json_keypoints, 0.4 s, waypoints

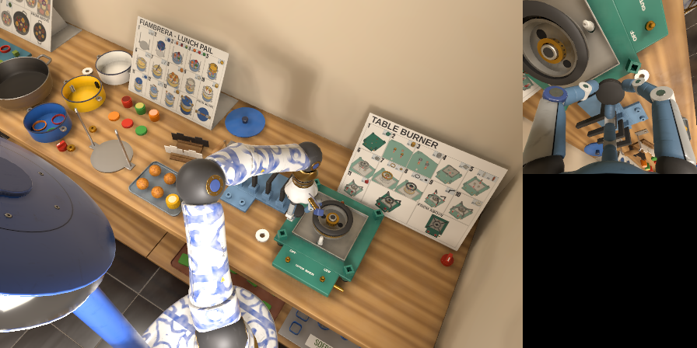R 500 51 1006, -1 1 -100, -50 87 2, 39, tips 0 -27 146, 25 14 146, -24 14 146. Base. Camera -102 -197 2079, 49 31 -81, 54 -84 1
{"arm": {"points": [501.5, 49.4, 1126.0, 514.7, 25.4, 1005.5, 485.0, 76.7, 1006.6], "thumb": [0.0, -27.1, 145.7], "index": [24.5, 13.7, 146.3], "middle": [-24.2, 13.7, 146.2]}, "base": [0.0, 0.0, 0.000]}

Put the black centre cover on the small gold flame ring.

{"arm": {"points": [553.2, -34.8, 1122.7, 563.4, -52.8, 1002.5, 541.1, -14.3, 1003.0], "thumb": [0.0, -22.1, 143.9], "index": [16.2, 9.3, 143.4], "middle": [-15.8, 9.3, 143.3]}}
